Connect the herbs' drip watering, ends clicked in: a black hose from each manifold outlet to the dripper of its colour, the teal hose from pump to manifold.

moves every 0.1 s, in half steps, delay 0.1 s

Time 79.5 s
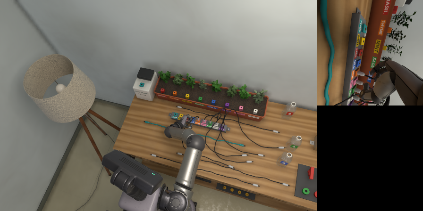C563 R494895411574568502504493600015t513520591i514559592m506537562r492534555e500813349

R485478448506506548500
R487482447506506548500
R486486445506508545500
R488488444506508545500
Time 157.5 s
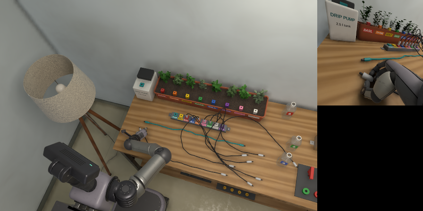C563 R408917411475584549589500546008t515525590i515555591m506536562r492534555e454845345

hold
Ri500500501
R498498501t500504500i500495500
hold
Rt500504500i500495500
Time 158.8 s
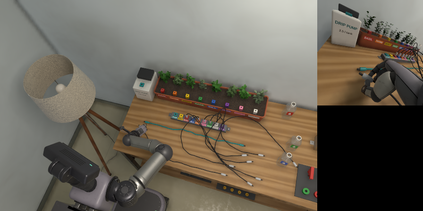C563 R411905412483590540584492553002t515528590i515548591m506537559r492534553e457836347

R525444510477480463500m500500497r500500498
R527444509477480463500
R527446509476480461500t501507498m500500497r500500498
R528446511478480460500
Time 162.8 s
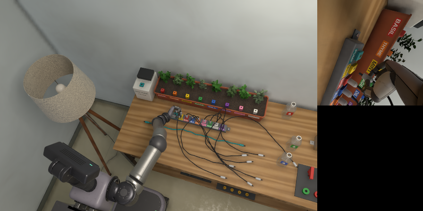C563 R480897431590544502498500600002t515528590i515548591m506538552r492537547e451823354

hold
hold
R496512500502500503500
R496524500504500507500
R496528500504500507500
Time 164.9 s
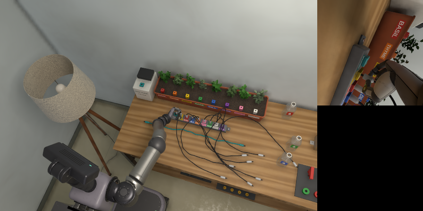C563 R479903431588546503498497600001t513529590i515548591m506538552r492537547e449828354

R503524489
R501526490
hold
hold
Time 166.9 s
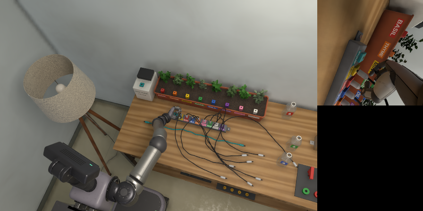C563 R480899431590544502498500600008t514525590i515555591m506536556r492534551e451825354

Rm499500505r500500504
hold
hold
R498496497499500498500m500500501
R497496495
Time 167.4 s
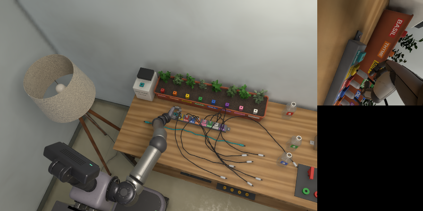C563 R480899431590544502498500600009t514524590i515555591m505536562r492534555e451825354

R497496495
hold
hold
hold
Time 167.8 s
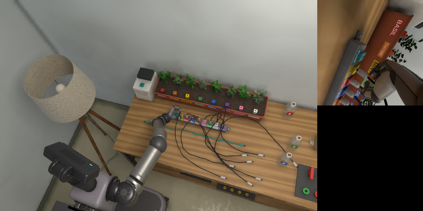C563 R480899430590544502498500600009t514524590i514555591m505536562r492534555e451824354

Rt501504500i501496500
hold
Ri500496500
Rt500502500i500496500
Ri500496500
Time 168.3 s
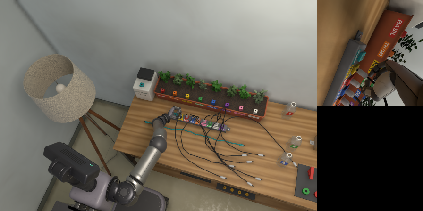C563 R480899430590544502498500600003t515528590i515551591m505536562r492534555e451824354

Rt500497500i501495500
Rt500496500i501495500
Ri501495500
Ri500495500
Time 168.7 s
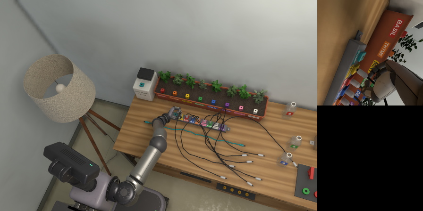C563 R480899430590544502498500600003t515526590i516546592m505536562r492534555e451824354

Rt500501500i500499499
Rt501508497i501494496m500500499r500500499
Rt502515493i503488491m500500497r500500497
Rt502519490i504484488
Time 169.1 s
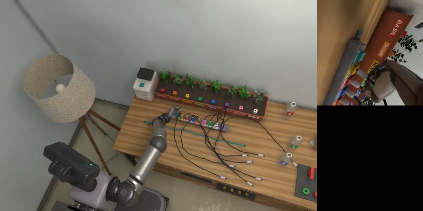C563 R480899430590544502498500600000t515528589i516543591m505536561r492534555e451824354

R496498498t502513494i503488492m500500497
Rt501510496i502490494m500500497r500500498
Rt501512495i502488493r500500498
Rt502514493i503486491m500500497r500500498
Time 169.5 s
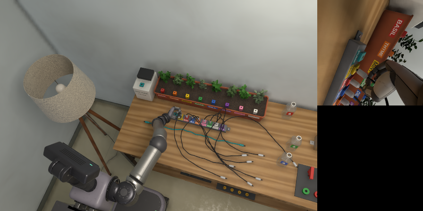C563 R480899430590544502498500600000t515530589i516543591m505536557r492534552e451824354

Rt502516491i503485489r500500498
Rt503518490i504483487m500500498r500500498
Rm500500498r500501498
Rr500501498
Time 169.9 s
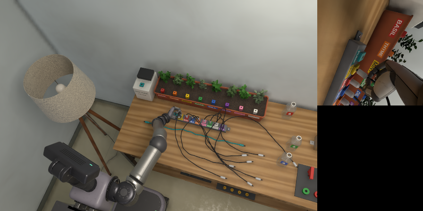C563 R479899430590544502498500600000t515531589i516543591m505536555r492534549e451824354

Rm500501498
Rr500501499
Rm500501499r500501499
hold
R499502498
R497508499
R498512501
R498516501
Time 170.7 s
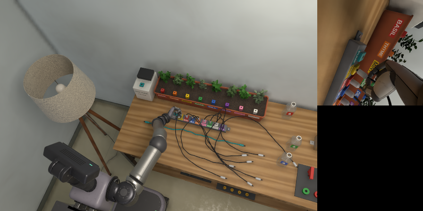C563 R479899430590544502498500600000t515531589i516543591m505538553r492536547e451825354

R498520501500500500500
R498524501
hold
hold
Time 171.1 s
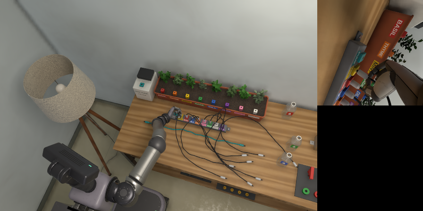C563 R479899430590543502498499600000t514531589i516543591m505538553r492536547e450826354

hold
R501524497
R502526499
R503530498
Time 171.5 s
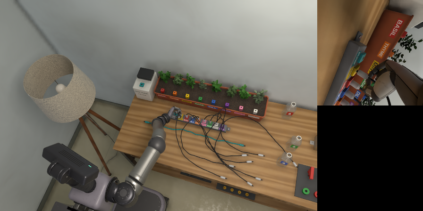C563 R479899431590543502498499600000t514531589i516543591m505538553r492536547e449827354

R504532500
R504534500
hold
R502534499
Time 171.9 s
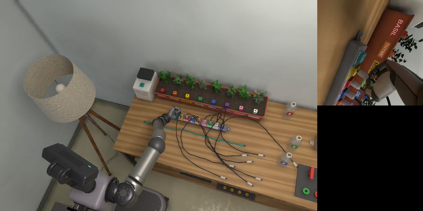C563 R480900431590543502498498600000t514531589i516543591m505538553r492536547e449827354

hold
hold
hold
hold
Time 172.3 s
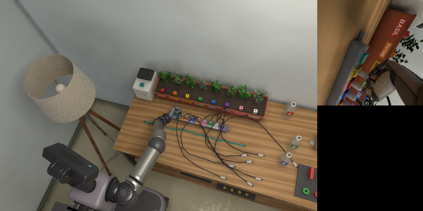C563 R480901431590543502498498600000t514531589i516543591m505538553r492536547e449828354

hold
R498514497t503516491i504483488
R498506497t502509496i502492494m500499502r500499502
R499500498t500497501i499507499m500499506r500499504
R494492499t500490502i498515501m500498507r500498508
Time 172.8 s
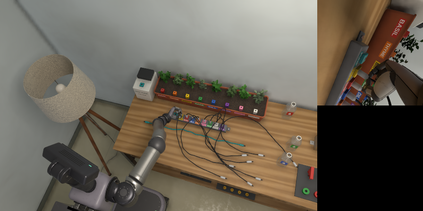C563 R480901431590544502498499600000t514531589i516543591m505537553r492536547e449828354

R477478500t500487503i498516501m500500507
R453456500t500490502
R432434497t500496500i499504500m500501503e499450506
R422416496t500500499i500499500
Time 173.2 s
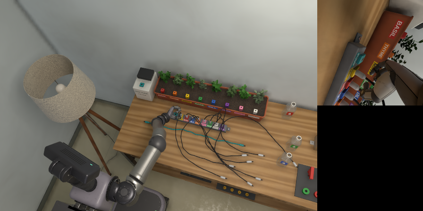C563 R477898431590544502498500600015t514520591i514559592m505536561r492534555e449824355

R428400490
R438386484i500499500
R455378473e517408478
R467376466e522408468
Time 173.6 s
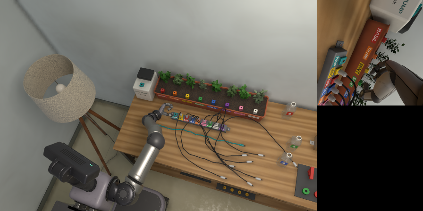C563 R466883430590544502498500600015t514520590i514559592m505537562r492534555e450812355

R478376460e525412461
R482378459e522416456
R484390463e519428458
R486410469
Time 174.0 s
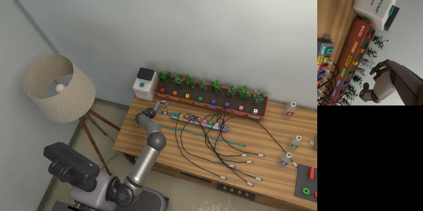C563 R461863424590544502498500600015t514520590i514559592m505537562r492534555e454797348

R489440479
R495470489
hold
hold
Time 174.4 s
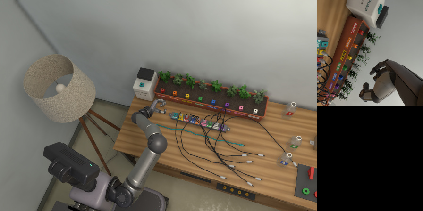C563 R460851420590544502498500600015t514520590i514559592m505537562r492534555e455789343

hold
B501499500
B505493501
B512481502
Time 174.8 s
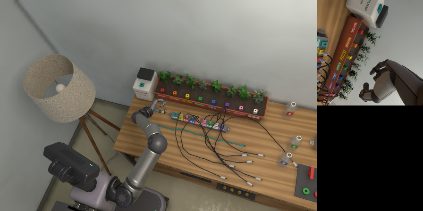C563 R460851420590544502498500600015t514520590i514559592m505537562r492534555e456789343

B520468503
B527458504
B531454504
B530454504
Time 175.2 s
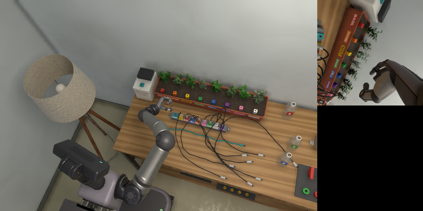C563 R472851424590543503497500600015t514520590i514559592m505537562r492534555e469789347

B526460504
B520469503
B512482502
hold
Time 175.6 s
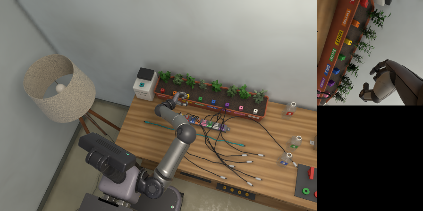C563 R493851431590544504496500600015t514520590i514559592m505537562r492534555e489789353

hold
hold
hold
hold
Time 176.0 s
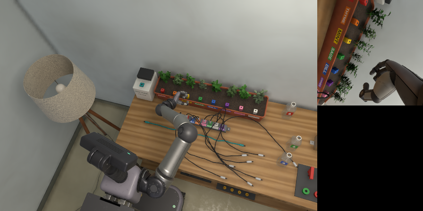C563 R492850431590543504496500600015t514520590i514559592m505537562r492534555e490789354

hold
hold
hold
hold
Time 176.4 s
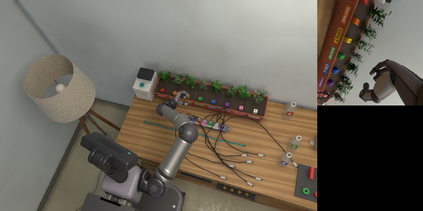C563 R493851431590544504496500600015t514520590i514559592m505537562r492534555e490789354

hold
R518496471500504504500
R538494443503508510500
R560492412505514516500
